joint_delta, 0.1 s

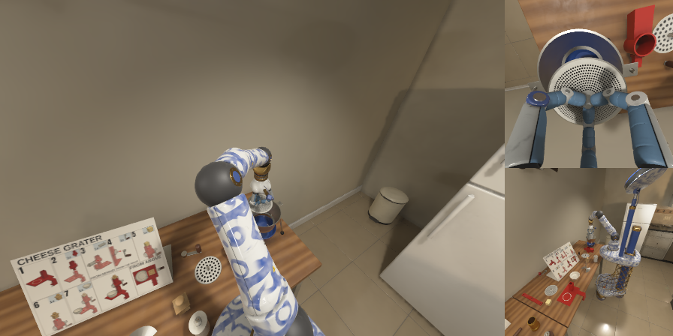R joints -16 38 -60 98 36 66 -103, 478 -205 240, 0 1 -100, 66 75 1, 8, tips 0 -13 132, 10 6 133, -10 6 132. Torso joints 583. Base. Camera 16 106 825, 71 -41 -57, -51 -86 0

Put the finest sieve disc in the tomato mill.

R513507510517506474482492t500504498i493495495m506497496 B500500500
